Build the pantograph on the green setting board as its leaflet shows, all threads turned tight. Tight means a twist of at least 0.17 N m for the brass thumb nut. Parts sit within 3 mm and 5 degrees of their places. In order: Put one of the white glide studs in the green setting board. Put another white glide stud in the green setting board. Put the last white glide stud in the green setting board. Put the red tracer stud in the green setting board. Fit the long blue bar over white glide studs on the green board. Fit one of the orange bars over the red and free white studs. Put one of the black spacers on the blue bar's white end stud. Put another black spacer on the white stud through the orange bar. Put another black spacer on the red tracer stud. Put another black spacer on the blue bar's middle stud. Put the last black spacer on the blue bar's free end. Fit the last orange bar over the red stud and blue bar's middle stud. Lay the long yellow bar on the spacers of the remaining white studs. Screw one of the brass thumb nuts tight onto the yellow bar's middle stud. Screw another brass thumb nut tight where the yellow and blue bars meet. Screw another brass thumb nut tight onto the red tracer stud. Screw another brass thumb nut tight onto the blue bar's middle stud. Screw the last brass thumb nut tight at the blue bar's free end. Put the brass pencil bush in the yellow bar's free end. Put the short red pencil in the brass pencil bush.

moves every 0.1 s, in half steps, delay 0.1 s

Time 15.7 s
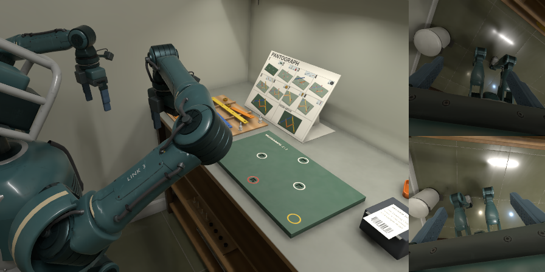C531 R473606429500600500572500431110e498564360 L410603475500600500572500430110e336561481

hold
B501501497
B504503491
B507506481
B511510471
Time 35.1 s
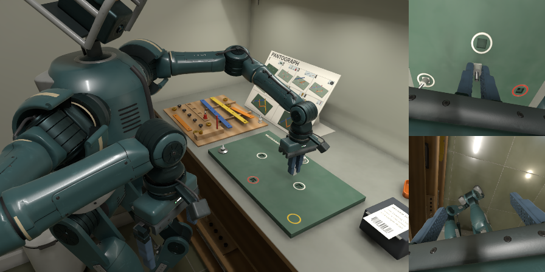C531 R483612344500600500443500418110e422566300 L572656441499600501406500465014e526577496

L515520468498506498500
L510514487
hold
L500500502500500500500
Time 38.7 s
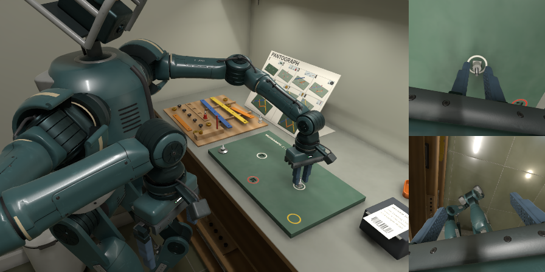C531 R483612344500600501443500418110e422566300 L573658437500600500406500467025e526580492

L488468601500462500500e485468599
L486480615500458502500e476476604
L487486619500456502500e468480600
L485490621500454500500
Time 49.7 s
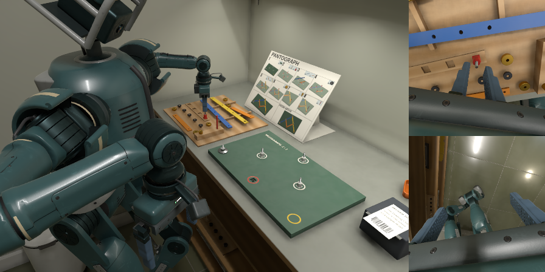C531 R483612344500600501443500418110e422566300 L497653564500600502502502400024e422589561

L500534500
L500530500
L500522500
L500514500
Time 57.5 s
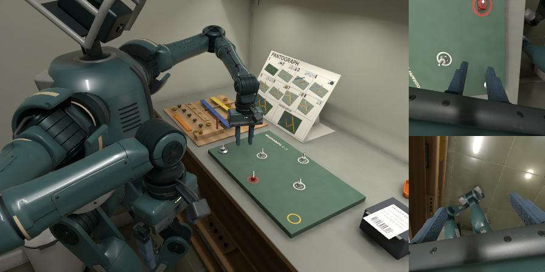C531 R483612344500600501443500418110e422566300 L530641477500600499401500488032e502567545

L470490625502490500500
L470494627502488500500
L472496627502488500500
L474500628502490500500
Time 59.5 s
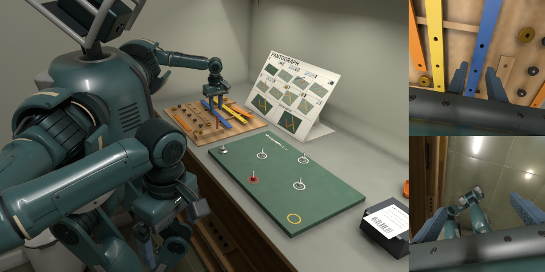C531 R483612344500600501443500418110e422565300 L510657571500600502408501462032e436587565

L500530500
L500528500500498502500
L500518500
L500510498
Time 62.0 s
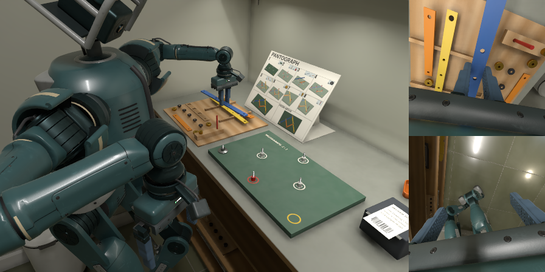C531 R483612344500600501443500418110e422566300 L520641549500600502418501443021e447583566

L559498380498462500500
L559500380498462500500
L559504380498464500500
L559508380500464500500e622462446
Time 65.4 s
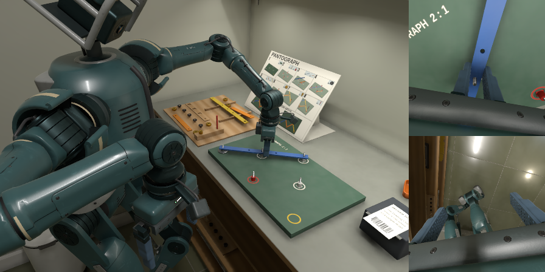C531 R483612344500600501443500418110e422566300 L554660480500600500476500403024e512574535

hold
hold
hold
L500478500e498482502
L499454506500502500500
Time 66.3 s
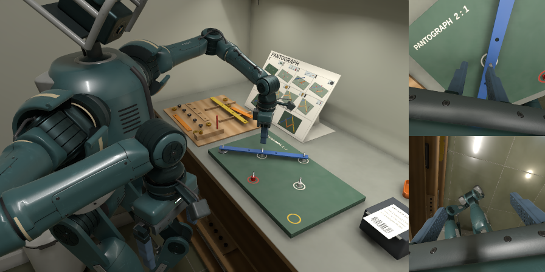C531 R483612344500600501443500418110e422566300 L552649491501600499467500406032e505569542

L482488617499530496500e419506562
L482492617499532496500
L482496617499532496500
L481500621499532496500
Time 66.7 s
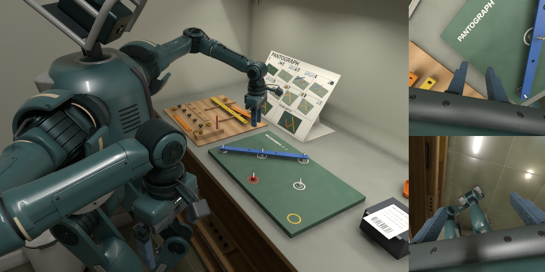C531 R483612344500600501443500418110e422566300 L548646517504600497446500416032e487571557

L483500621499532496500
L484502619499532496500
L482504619499532496500
L482506619498532498500
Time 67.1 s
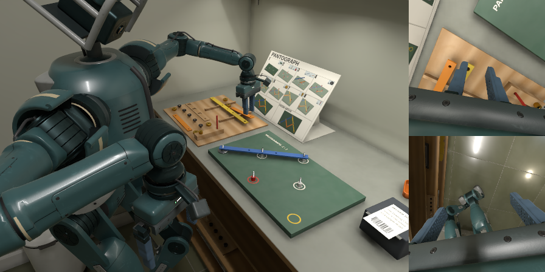C531 R483612344500600501443500418110e422566300 L544646544506600494427501431032e470576564

L484510619498532498500
L484516615499530496500
L486530591499524496500
L490540563498516498500
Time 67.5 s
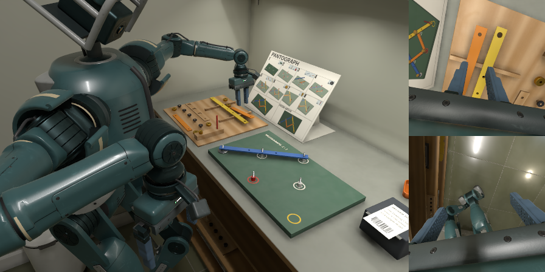C531 R483612344500600501443500418110e422566300 L540649570507599491414501449032e463578565

L497542532500508500500
L500536510
L500520500
hold
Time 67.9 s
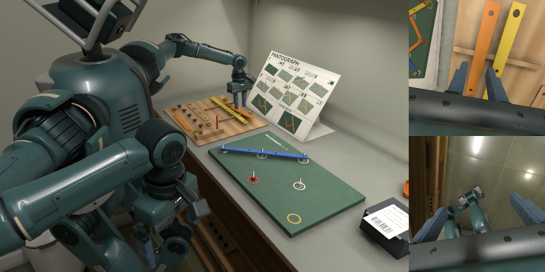C531 R483612344500600501443500418110e422566300 L539658576506599490411501454032e467578565

hold
hold
L502516500
L502530500
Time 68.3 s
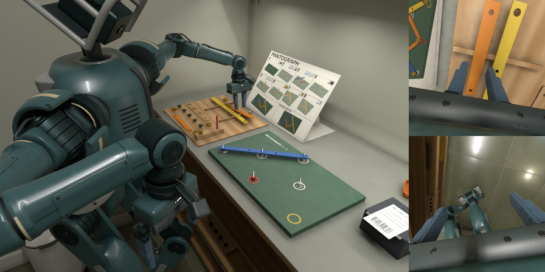C531 R483612344500600501443500418110e422566300 L539658576507599490411501454032e466578565

L500528500
L500520500
hold
hold
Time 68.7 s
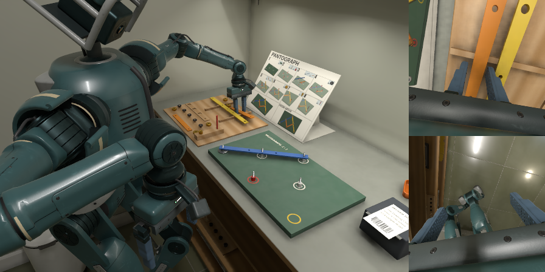C531 R483612344500600501443500418110e422566300 L539664576506599490411501454032e469578564

hold
L500500500500500500468
hold
hold
hold
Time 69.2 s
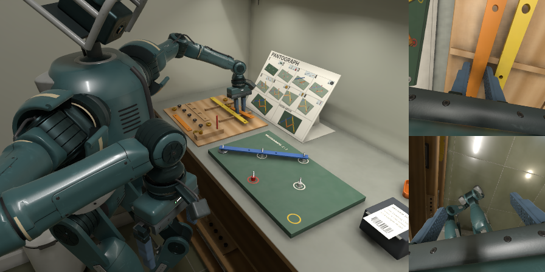C531 R483612344500600501443500418110e422566300 L539664576507599490411501454022e469578564

hold
hold
L500488500
L500464500
L501448480500496500500
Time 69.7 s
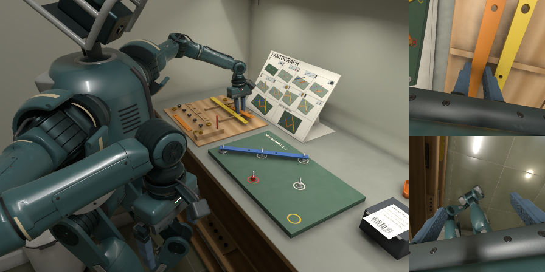C531 R483612344500600501443500418110e422566300 L539663576506599490411501454021e469578564

L505444444502490500500
L508454412502484502500
L509466390502482502500
L511478378502480502500
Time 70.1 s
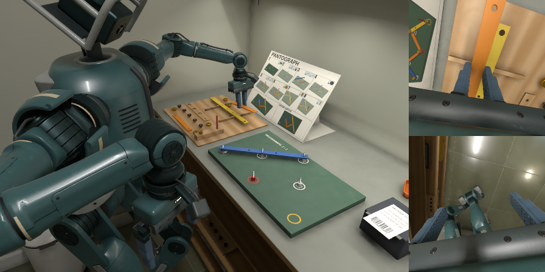C531 R483612344500600501443500418110e422566300 L541651562507599492416502446021e464577565

L511486376502476502500
L511490376501476504500
L511492374501476504500
L511494376501476504500e566484476
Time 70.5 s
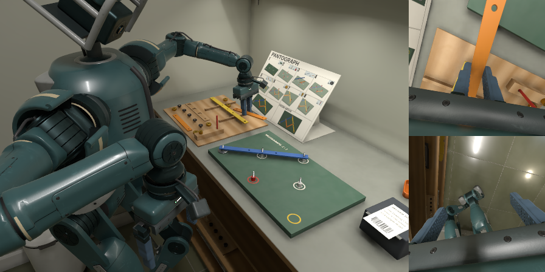C531 R483612344500600500443500418110e422566300 L543648537507600495425502434021e470576564

Re496494499 L511496374502476502500e576478469
L511500374502476502500e583478458
L511500374502476502500e584482452
L511500374499476504500e588484439
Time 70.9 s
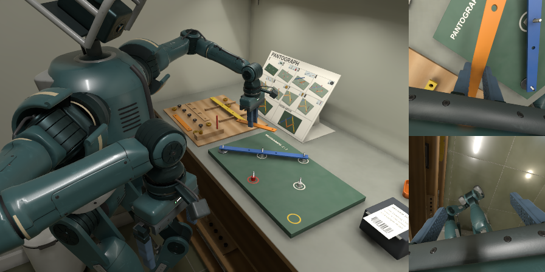C531 R483612344500600501443500418110e422565300 L546647510506600498437502422021e486572557

L511502378499476504500
L513502377502476502500
L511502374502476502500
L511506374500478502500
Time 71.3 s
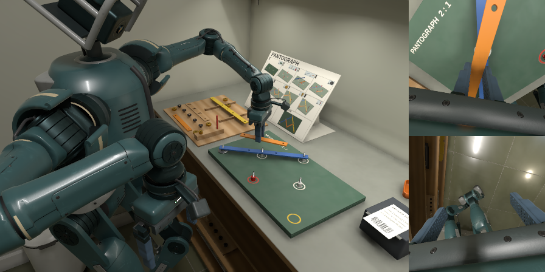C531 R483612344500600500443500418110e422566300 L548648482503600499453501412021e506570542

L511508376500478502500e562498400
L510510382500478502500e555502395
Re500506500 L511510401500482502500e540508413
L508514424500486502500e525510429
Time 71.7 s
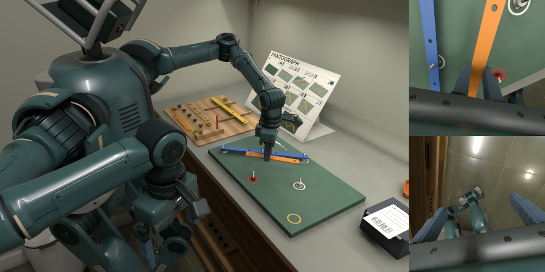C531 R483612344500600500443500418110e422565300 L551649455501600500468501405021e520570520

L505516452500492502500
L502512472498496500500
L502506490
hold
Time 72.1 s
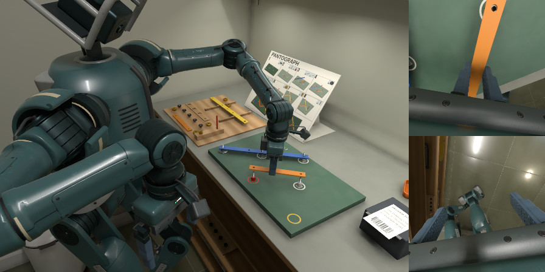C531 R483612344500600501443500418110e422566300 L552653442500600500475500403021e524572508

hold
hold
L500502500
L500508500
L500512500
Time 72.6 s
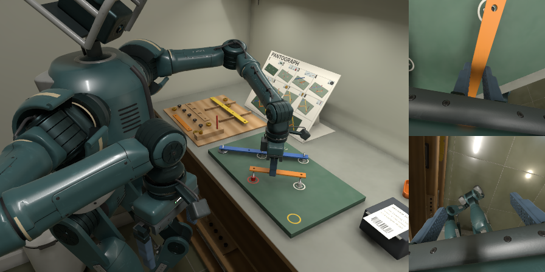C531 R483612344500600501443500418110e422566300 L552653442500600500475500403021e524573508

L500512500
L500510500
L500510500
L500512500
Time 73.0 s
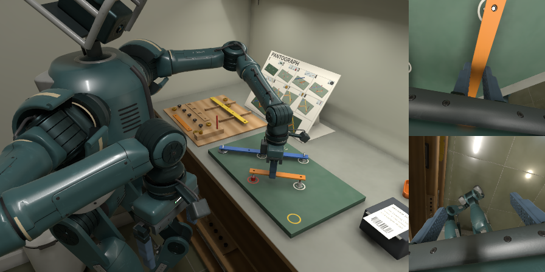C531 R483612344500600501443500418110e422566300 L552655442500600500475500403021e524574508

L500512500
L500510500
L500510500
L500512502
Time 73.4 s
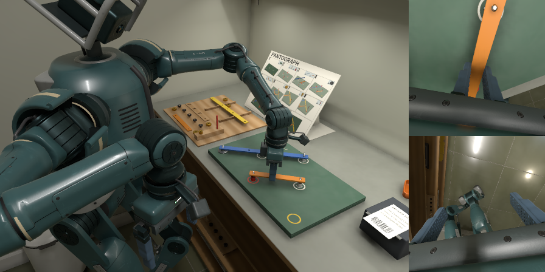C531 R483612344500600501443500418110e422566300 L552658442500600500475500403021e524576507

L500512502
L500508500500498500500
hold
hold
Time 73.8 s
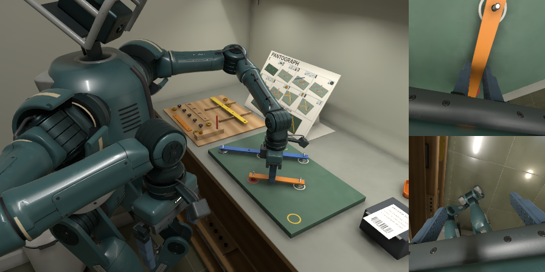C531 R483612344500600501443500418110e422566300 L552660442500600500476500403021e524577507

hold
L500500500500500500511
hold
hold
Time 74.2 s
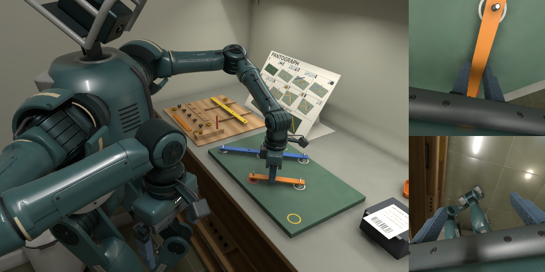C531 R483612344500600501443500418110e422566300 L552660442500600500476500403032e524577507

hold
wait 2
L500476500
L495448505500500500497
L482428527
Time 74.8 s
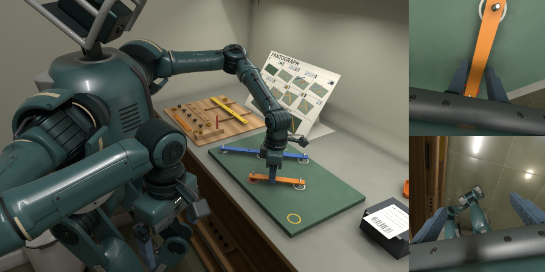C531 R483612344500600501443500418110e422566300 L552656442500600500476500403032e524574509

L467426554e478454563
L451438583e462458591
L437456604e444472611
L432470615502500502500
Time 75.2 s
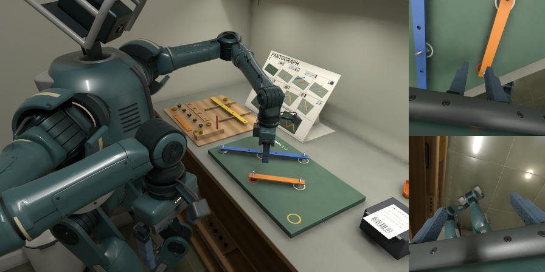C531 R483612344500600501443500418110e422566300 L544642456501600500476500403029e515566528

L431478617
L432486615
L429492618
L429496618
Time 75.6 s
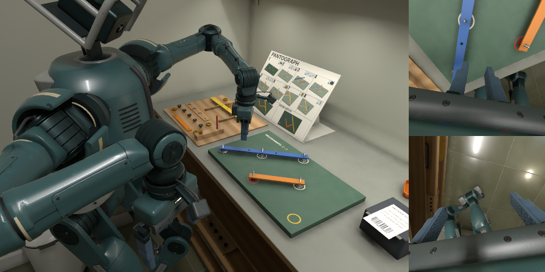C531 R483612344500600501443500418110e422566300 L531637478501600500476500403029e501567546

L431502617
L435506617
L437510620
L439518620e339554521
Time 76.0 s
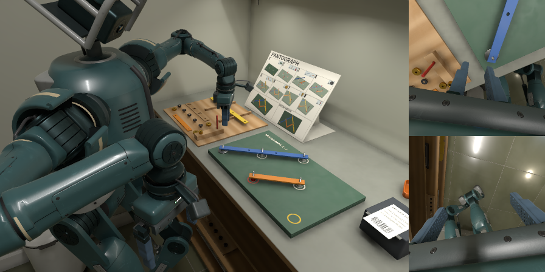C531 R483612344500600501443501418110e422566300 L514637508501600500476500403029e461578566

L437524618e342550502
L432534609e351538485
L427546602e363522473
L440556586e395510472
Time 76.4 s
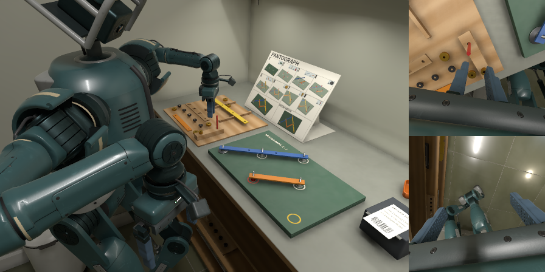C531 R483612344500600501443500418110e422566300 L502642530500600501476501403029e435586565

L460560565e434502480
L478554537e473502490
L489542517
L497524506500500500500
